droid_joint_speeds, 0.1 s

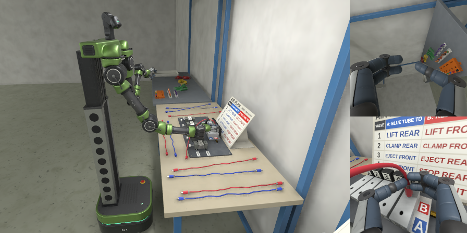R joints 3 24 59 84 -67 1, 769 -89 109, 89 41 -18, 42 -91 1, 1, tips 0 -11 129, 12 6 131, -12 9 130. L joints 75 12 133 17 -101 -34, 332 699 373, 79 61 -10, -23 14 -96, 23, tips 0 21 130, 12 -19 130, -12 -19 130. Torso joints 660. Base. Camera 295 -1428 804, 10 91 -40, 99 -11 0

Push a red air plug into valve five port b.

[0.00, 0.00, 0.00, 0.00, 0.00, 0.00, 1.00, 0.000, 0.010, 0.000, 0.000, 0.000, 0.000, 0.000, -0.010, 0.000, 0.00, 0.00, 0.00, 0.00, 0.00, 0.00, 0.82, 0.000, 0.000, 0.000, 0.000, 0.000, 0.000, 0.000, 0.000, 0.000, 0.000, 0.000, 0.000, 0.00]
